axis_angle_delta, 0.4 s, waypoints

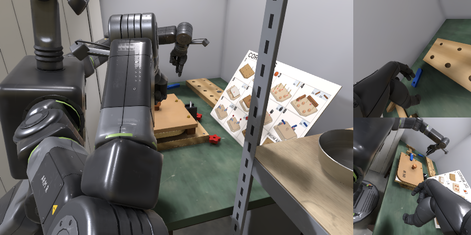R 242 -181 223, 0 0 -100, 34 94 0, 35, tips 15 12 124, 15 81 125, 6 43 75, -10 40 67, -21 39 59. L 531 448 109, -15 -1 -99, -25 -97 5, 46, tips 15 -16 124, 23 -78 126, 6 -78 125, -10 -40 67, -21 -39 60. Base. Camera 162 -696 492, 26 84 -47, 96 -29 1

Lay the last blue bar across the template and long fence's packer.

right position: 0.0 0.0 0.0; rotation: -0.03 -1.00 0.04 0.1; gripper: 3.5; thumb: 0.0 0.0 0.0; middle: 0.0 0.0 0.0; ring: 0.0 0.0 0.0; little: 0.1 -0.1 0.0
left position: -0.2 7.0 -3.6; rotation: 0.09 0.04 1.00 28.7; gripper: 4.6; thumb: 0.0 0.0 0.0; index: 0.0 0.0 0.0; middle: 0.0 -0.1 0.0; ring: 0.0 0.0 0.0; little: 0.0 0.0 0.0
